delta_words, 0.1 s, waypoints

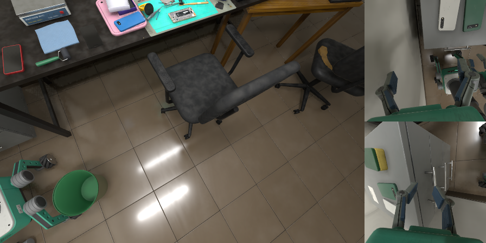R -1203 764 131, -17 85 50, 12 52 -85, 36. L -1460 584 71, 0 100 0, 79 0 61, 116. Base. Camera 895, 9 94 31, 100 -10 0

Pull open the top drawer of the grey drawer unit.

R left 10 down 24 near 16 tipaway 3 ccw 5 L right 1 tipaway 0
